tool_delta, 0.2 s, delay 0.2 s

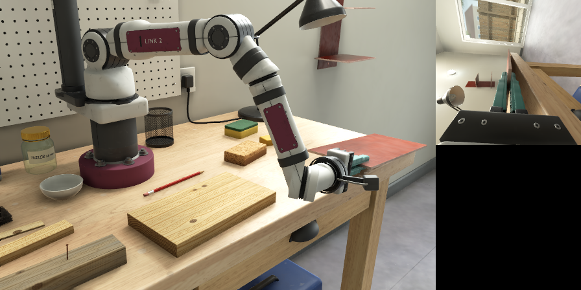R 315 324 777, 69 14 71, -10 99 -10, 5. Camera 381, 0 34 94, 100 0 0

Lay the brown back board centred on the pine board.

R501461485504500500495
